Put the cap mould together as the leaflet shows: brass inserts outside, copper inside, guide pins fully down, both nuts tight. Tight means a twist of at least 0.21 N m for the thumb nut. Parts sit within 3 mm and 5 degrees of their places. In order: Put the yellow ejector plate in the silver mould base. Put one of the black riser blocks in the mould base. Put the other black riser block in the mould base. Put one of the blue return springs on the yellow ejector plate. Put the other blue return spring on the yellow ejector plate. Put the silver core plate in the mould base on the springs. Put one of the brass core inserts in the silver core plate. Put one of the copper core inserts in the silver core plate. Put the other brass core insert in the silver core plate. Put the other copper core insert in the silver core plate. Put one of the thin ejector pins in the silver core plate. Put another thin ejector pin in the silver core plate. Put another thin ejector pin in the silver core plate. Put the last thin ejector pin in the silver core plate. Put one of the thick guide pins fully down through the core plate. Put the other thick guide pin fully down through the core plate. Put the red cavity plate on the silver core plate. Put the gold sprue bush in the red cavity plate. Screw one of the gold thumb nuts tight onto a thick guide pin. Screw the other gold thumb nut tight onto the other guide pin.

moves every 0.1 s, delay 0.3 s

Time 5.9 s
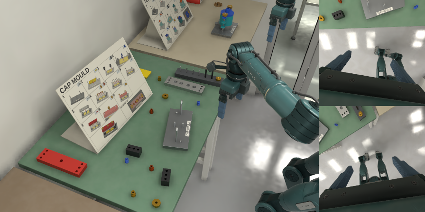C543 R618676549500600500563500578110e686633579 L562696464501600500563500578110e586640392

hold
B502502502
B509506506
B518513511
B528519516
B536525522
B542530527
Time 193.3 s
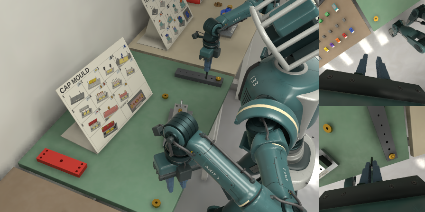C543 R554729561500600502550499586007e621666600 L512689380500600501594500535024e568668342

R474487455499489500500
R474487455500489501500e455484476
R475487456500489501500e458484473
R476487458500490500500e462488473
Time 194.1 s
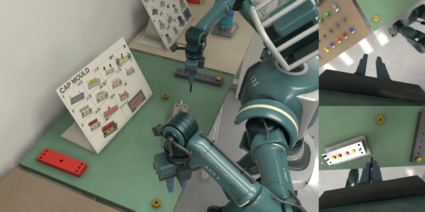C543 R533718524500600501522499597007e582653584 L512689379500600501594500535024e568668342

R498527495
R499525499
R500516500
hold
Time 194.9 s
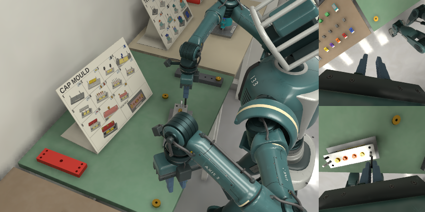C543 R529729517499600501516500599007e571658578 L512689380500600501594500535024e568668342

R500509500
R500507500
R500504500
hold
hold
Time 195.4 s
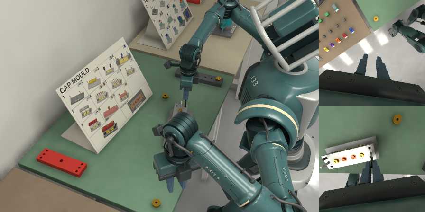C543 R529732517499600501516500599007e571659578 L512689380500600501594500535024e568668342

R500509500
R500519500
R500522500
R500519500e496507498
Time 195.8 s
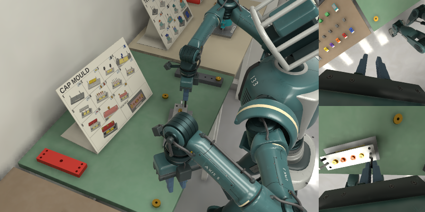C543 R529733517499600501516500599007e571660578 L512689380500600501594500535024e568668342

R500514500e497504498
R500510500
R500505500
hold
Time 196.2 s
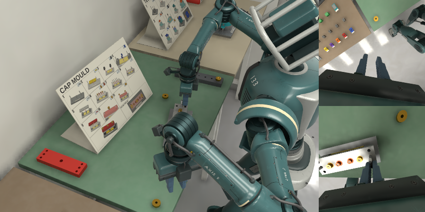C543 R529740517499600501517499599007e569663577 L512689380500600501594500535024e568668342

hold
R500501500500500500511
hold
hold
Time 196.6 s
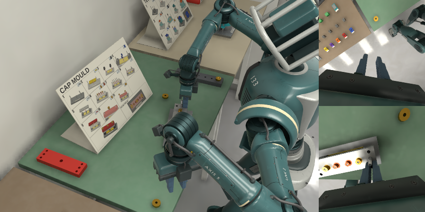C543 R529743517499600501517499599007e569664577 L512689380500600501594500535024e568668342

hold
hold
hold
hold
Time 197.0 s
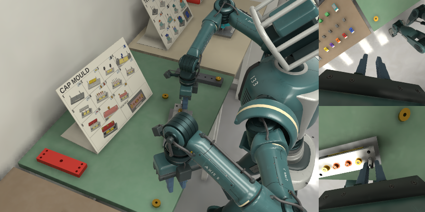C543 R529743517499600501517499599018e569664577 L512689380500600501594500535024e568668342

R500488501 L487501509502497501540e490495502
R500475502 L473501520504494502540e476492505
R502466508 L462502529505492502540e459502507
R506467514 L460502530506491503540
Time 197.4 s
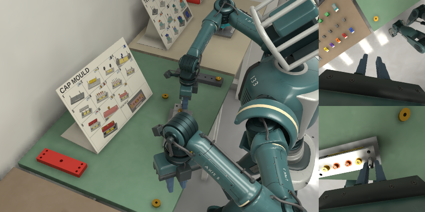C543 R529743517499600501517499599018e569664577 L512689380500600501594500535024e568668342

R506477514500501500500 L470501523505493502500
R505489510 L483500513503496502500
R503496506500502500500 L491500507501498501500
R503496506500502500500 L492500505501498501500
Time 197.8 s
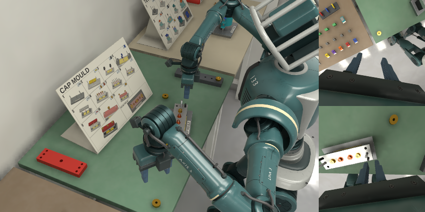C543 R530730521499600501517500599018e574659580 L497689391497600508589499546058e553669345

R503496506500502500500 L492501506501498501500
R503496506500502499500 L492501506501498501500
R503496506 L492501506501498501500
R502497507500502500500 L492501505
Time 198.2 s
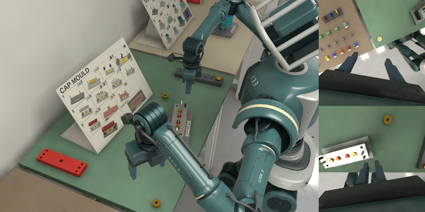C543 R532728524499600500519500598018e577657583 L493689394495599510587499549075e545673348

R503497506 L492501506502499501500
R503496506500502500500 L492500506502498501500
R503495507500502500500 L491499507
R507490517500504500500 L481502514501496501500
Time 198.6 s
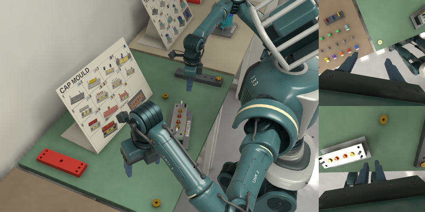C543 R533726527499600500522500598018e580657584 L490690397494599511586500551075e541676350

R513481532500506500500 L467507524503493503500
R518476542500507500500e544494520 L459515531504492504500e478497514
R520474544500508499500 L458523531505491504500
R520474543500508499500 L456527530506489505500
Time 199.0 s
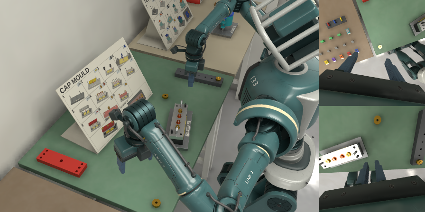C543 R536722532499600500526500597018e584656587 L483690401491599514583500555075e536679353

R519474544500508500500 L457532530506490505500
R519474544501508500500 L461531529505491505500
R519474544501508499500 L462530528504491505500
R519474544500508499500e534503504 L461531528504491505500
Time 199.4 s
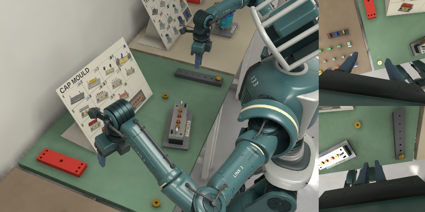C543 R544712550499600500537500593018e603655595 L466699414484597519575499566075e527679359

R519474545500508499500 L460532528505491505500
R519473544501508500500 L460532527505491506500
R518474544501508499500 L461531526504490506500
R518475543501508499500 L461533527504490506500
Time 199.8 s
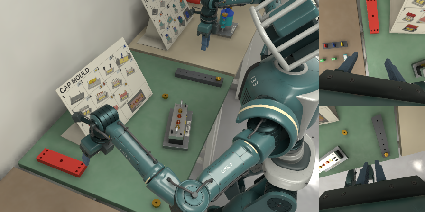C543 R552701569499600500547500588018e619658598 L450712426476594522567499575075e519683367

R517477540500508499500 L462533527504492505500
R512484527500505500500 L463534525503493505500
R505493512 L463534524503492505500
L464536524503492505500
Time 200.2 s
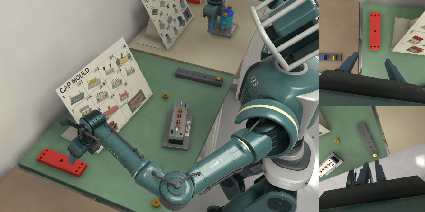C543 R560690586500600500557500582018e629661599 L434725437466591524556499583075e511689377

R499500500 L464536525503492506500
L468532522502492505500
L473527518502493505500
L482517511
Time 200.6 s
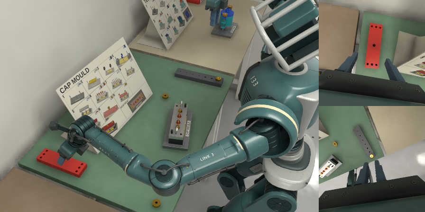C543 R562687591500600500559500580018e632662599 L419739448458587524547499588075e505696392

L492509504
hold
hold
hold
